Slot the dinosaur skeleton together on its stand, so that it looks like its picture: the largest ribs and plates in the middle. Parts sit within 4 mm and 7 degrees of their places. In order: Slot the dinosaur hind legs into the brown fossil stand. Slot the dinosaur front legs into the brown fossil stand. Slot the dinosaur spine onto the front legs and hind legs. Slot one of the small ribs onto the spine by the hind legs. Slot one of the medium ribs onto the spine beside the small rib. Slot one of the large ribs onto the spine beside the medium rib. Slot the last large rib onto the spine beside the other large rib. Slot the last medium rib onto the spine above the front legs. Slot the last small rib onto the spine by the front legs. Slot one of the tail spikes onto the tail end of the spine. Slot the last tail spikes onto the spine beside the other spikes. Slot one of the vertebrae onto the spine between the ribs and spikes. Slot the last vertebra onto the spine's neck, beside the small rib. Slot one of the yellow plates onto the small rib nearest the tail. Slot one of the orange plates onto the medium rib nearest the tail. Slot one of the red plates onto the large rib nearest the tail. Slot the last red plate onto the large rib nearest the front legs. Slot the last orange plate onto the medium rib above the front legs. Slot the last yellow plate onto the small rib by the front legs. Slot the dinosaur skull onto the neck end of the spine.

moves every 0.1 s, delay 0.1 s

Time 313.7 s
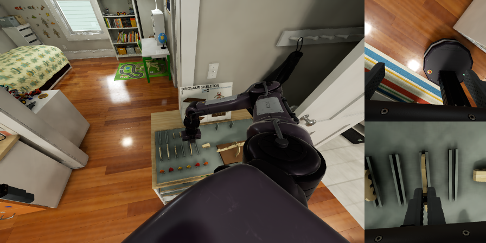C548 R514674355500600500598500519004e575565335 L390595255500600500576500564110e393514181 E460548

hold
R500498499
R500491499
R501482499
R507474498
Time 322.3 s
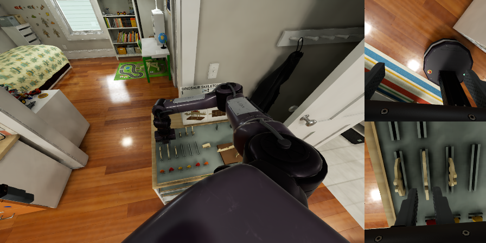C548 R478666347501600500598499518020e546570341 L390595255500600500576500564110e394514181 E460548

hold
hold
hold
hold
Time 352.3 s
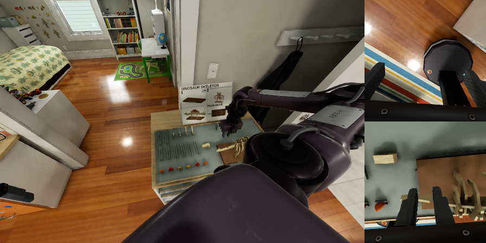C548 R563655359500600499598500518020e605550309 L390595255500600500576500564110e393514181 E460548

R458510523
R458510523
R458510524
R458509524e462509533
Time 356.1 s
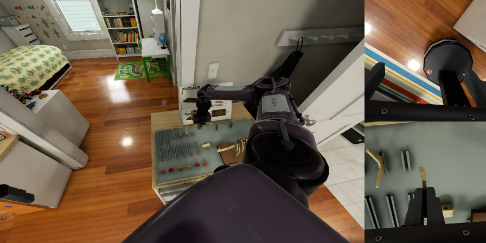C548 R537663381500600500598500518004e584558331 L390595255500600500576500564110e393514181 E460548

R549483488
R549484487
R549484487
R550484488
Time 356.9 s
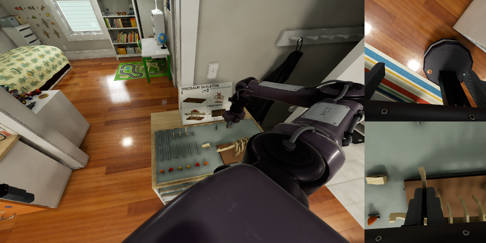C548 R580648371499600500598501518004e607551306 L390594255500600500576500564110e393514181 E460548

R550484487
R549485487
R549485487e506485484
R550485488e503482489
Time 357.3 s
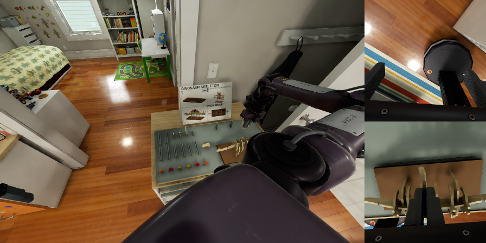C548 R600643367499600500598501518004e611548298 L390594255500600500576500564110e392514181 E460548

R551486488e502487491
R551489487e502492491
R552494487
R551500487
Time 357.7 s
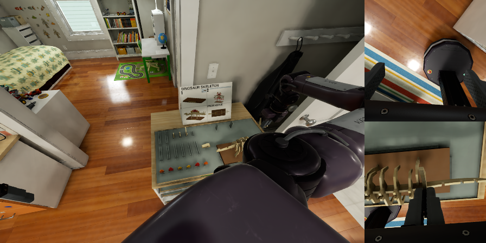C548 R625637361499600500598501518004e612542293 L390595255500600500576500564110e392514182 E460548

R549509488
R544519489
R533530492
R521537494
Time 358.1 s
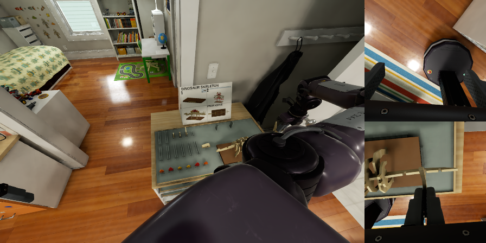C548 R645644357499600500598501518004e610545299 L389595255500600500576500564110e392514182 E460548

R510532496
R503522498
R500510498
hold
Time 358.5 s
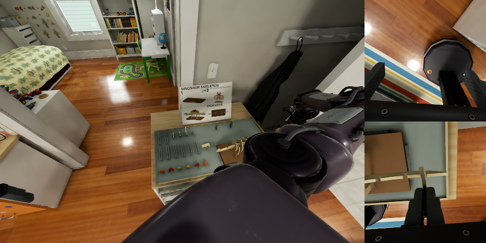C548 R649656356499600500598501518004e608549302 L389595255500600500576500564110e392514181 E460548

R500499498
hold
hold
R499501499
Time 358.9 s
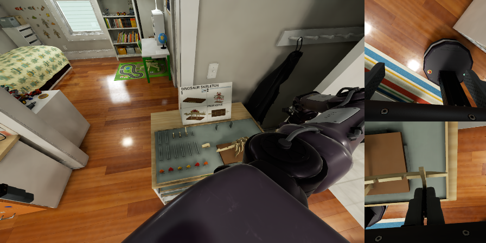C548 R650656356500600500598500518004e608550303 L389595255500600500576500564110e392514182 E460548

R499502499500501500500
R499502498
R499502498
R500503498
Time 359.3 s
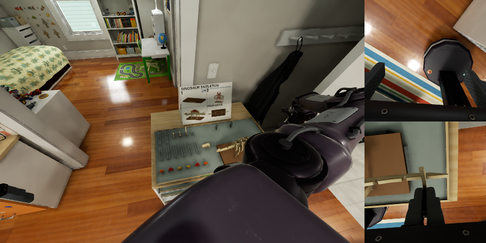C548 R649658356500600500598500517004e608550303 L389595255500600500576500564110e392514181 E460548

R500504499
R500504499
R500504499
R500505498
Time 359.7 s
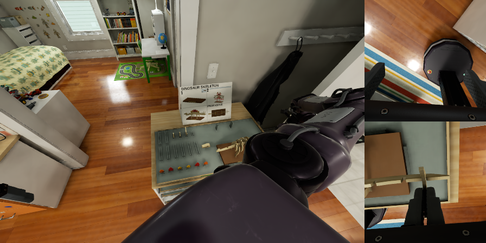C548 R649660356500600500598500518004e608551304 L389595255500600500576500564110e392514181 E460548

R499505498
R499504499
R500504499
R500503499
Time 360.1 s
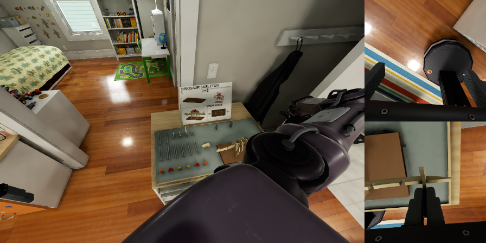C548 R649662356500600500598500517004e607552305 L389595255500600500576500564110e392514181 E460548

R499502498
R500500498
hold
hold
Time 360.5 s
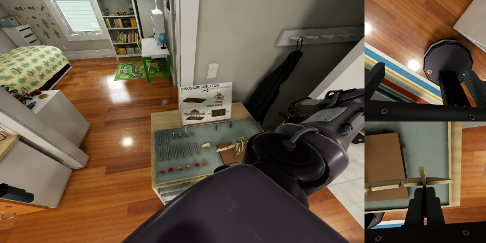C548 R650663356500600500598500517004e607552305 L389595255500600500576500564110e392514181 E460548

hold
R499499499500500500511
hold
R500499498
hold
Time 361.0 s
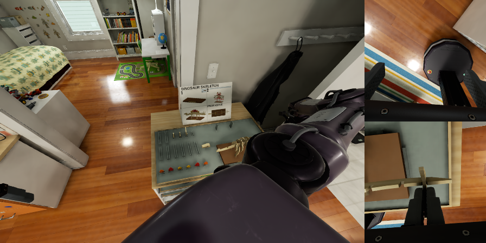C548 R649663356500600500598500517004e607553306 L389595255500600500576500564110e392514181 E460548

hold
hold
R500494499
R500485499
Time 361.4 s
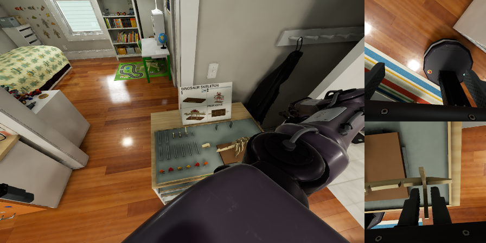C548 R649663356500600500598500518015e607552305 L389595255500600500576500564110e392514181 E460548

R499477498501500500505
R498473498
R493472499500500500500
R482473502
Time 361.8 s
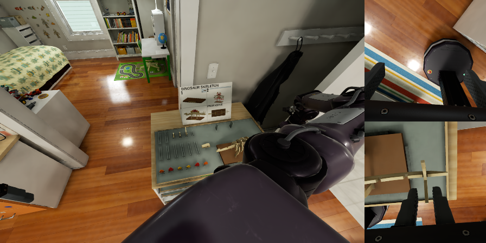C548 R649653356500600501598500518020e609549301 L389595255500600500576500564110e392514181 E460548

R469479505
R457488507e505497487
R450496508
R447502509
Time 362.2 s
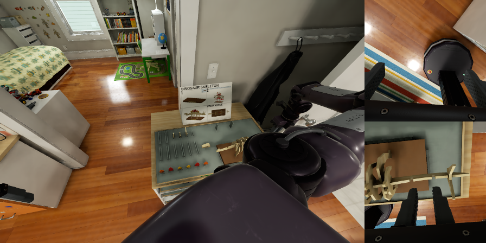C548 R631646360500600500598500518020e612545294 L389595255500600500576500564110e392514182 E460548

R447505508
R447505509
R447504509
R447504509
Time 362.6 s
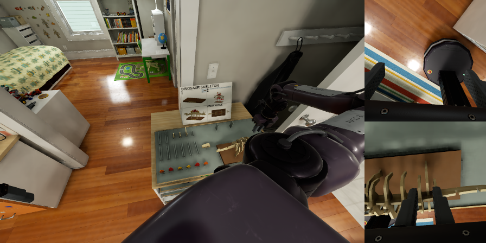C548 R608649364500600500598500518020e611546297 L390595255500600500576500564110e392514182 E460548

R447504508
R447504508
R448504509
R448504509
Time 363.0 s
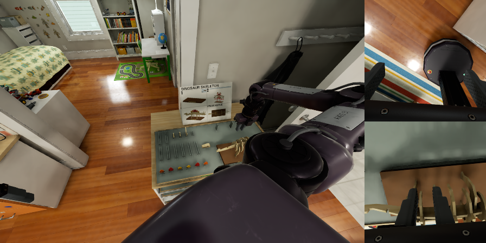C548 R587651368500600500598500518020e609548303 L390595255500600500576500564110e392514182 E460548

R448504509
R447504508
R447504508
R448504508
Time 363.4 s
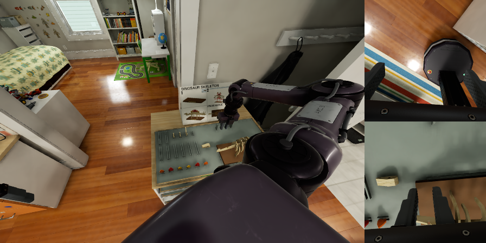C548 R561653372500600500598500518020e599553317 L390595255500600500576500564110e392514181 E460548

R448504508
R448504509
R448505509e465508529
R448505508
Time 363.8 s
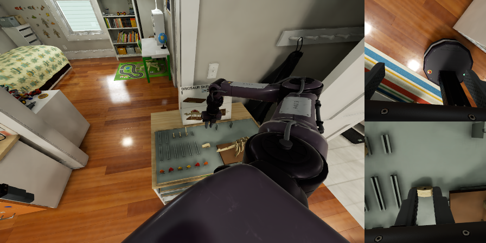C548 R538656376500600500598500518020e587557329 L390595255500600500576500564110e393514181 E460548

R448506509
R449512508
R455519507
R464528505
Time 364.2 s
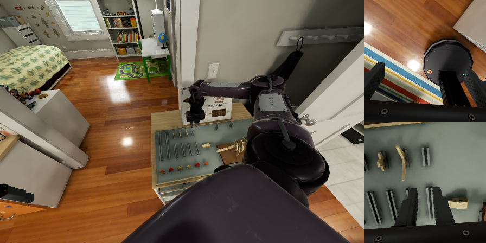C548 R516661381500600500598500518020e569562338 L390595255500600500576500564110e393514181 E460548

R476530503
R489525501
R498516500
R501506499
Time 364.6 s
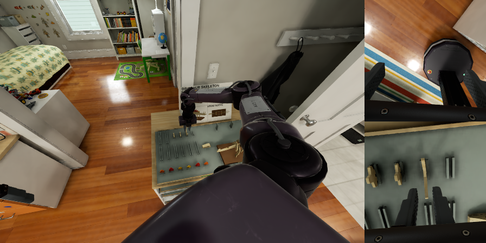C548 R510672382500600500598500518020e561567340 L390595255500600500576500564110e393514181 E460548

hold
hold
hold
R500506499500499500500
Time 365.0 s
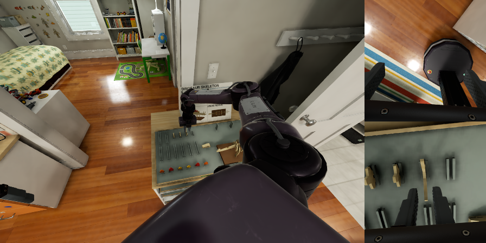C548 R510673382500600500598500518020e560568340 L390595255500600500576500564110e393514181 E460548

R500513498
R500516498
R500515499
R501514499e489505501
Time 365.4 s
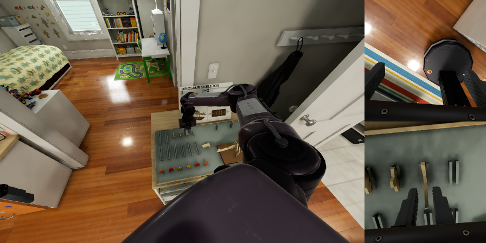C548 R510680382500600500598500518020e557571339 L390595255500600500576500564110e393514181 E460548

R501512498
R500506499501500500500
hold
hold
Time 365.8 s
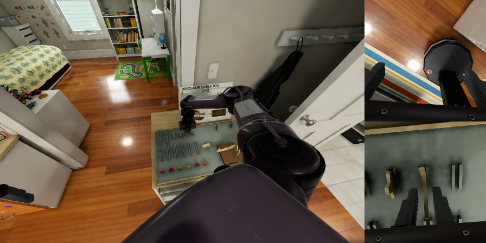C548 R510683382500600500598500518020e556572340 L390595255500600500576500564110e393514181 E460548

R501499499500500500480
hold
hold
R500499498
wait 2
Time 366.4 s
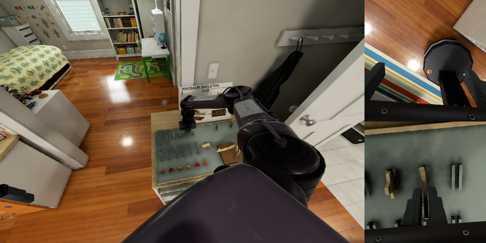C548 R510683382500600500598500519004e556572340 L390595255500600500576500564110e393514181 E460548

R500497499
R500490499
R501481499
R506470497
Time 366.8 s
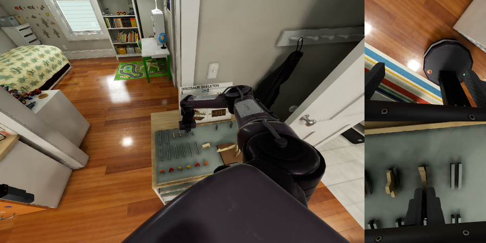C548 R510681382500600500598500519004e558570340 L390595255500600500576500564110e393514181 E460548

R514462496
R525462494
R535466491
R541472490
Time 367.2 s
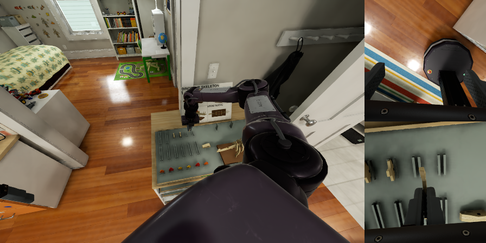C548 R518665380500600501598500519004e572562337 L390595255500600500576500564110e393514181 E460548

R545478490
R547482489
R548485489
R549487488
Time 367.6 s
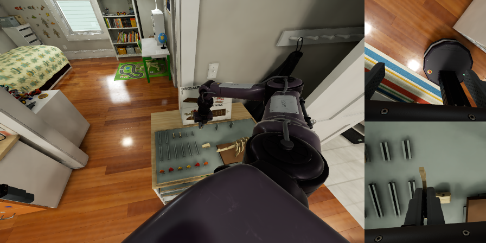C548 R537656376500600501598500519004e589557327 L390595255500600500576500564110e393514181 E460548

R549488488
R548488488
R548488489
R549488489e521493474
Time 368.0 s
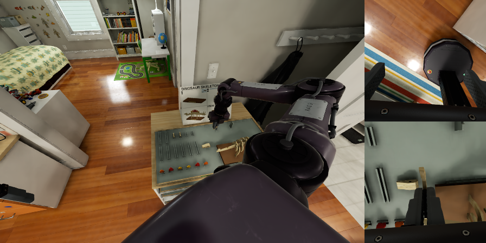C548 R559651372500600500598500519004e601552315 L390595255500600500576500564110e393514181 E460548

R549488488e519495473
R548488488e517496473
R549488488
R549488488
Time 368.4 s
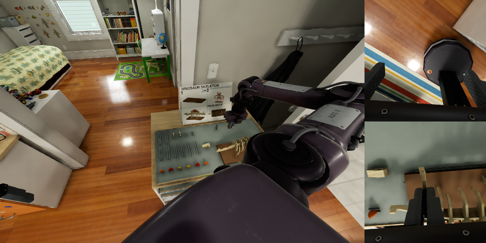C548 R581646367500600500598500519004e609549302 L390595255500600500577500564110e392514181 E460548

R549488488
R548488489e506487483
R548488489
R549489489
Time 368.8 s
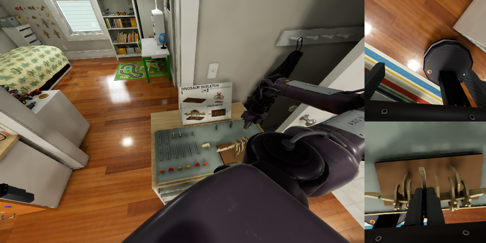C548 R602641363500600500598500519004e612544293 L390595255500600500576500564110e392514182 E460548

R549491488
R550495488
R549501488
R546509489
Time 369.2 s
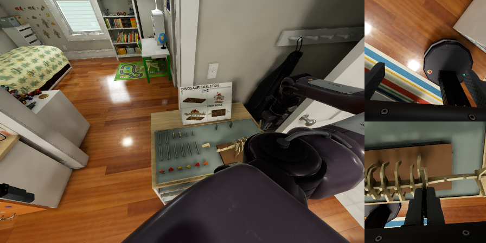C548 R624639358500600500598500519004e613542290 L390595255500600500576500564110e392514182 E460548

R542518491
R531528493
R520534495
R509529497
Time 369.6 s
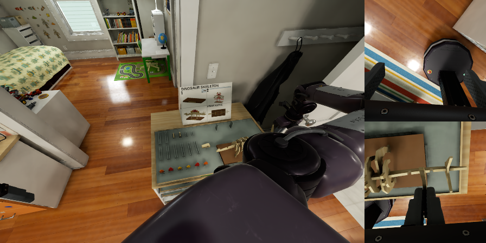C548 R640649355500600500598500519004e611545295 L389595255500600500576500564110e392514182 E460548

R502520497
R500510497
hold
R499499499
